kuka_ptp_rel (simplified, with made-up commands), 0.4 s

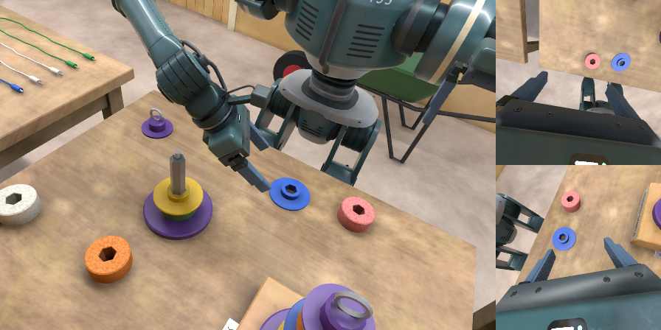R joints 95 28 -102 91 -45 62 -72, 418 12 158, -34 58 -74, 87 50 -1, 92. L joints -10 119 36 127 -53 91 -131, 303 280 303, 0 0 -100, 0 -100 0, 110. Torso joints 385. Base. Camera 814 147 567, -65 -27 -71, -50 86 14

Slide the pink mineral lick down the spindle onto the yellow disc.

R: PTP_REL {A1 0.43, A2 -9.08, A3 -5.40, A4 6.05, A5 -4.71, A6 -16.22, A7 12.53}
L: PTP_REL {A1 0.09, A2 0.08, A3 0.10, A4 -0.12, A5 0.17, A6 0.14, A7 -0.03}
SET_torso({t1 -1.1})
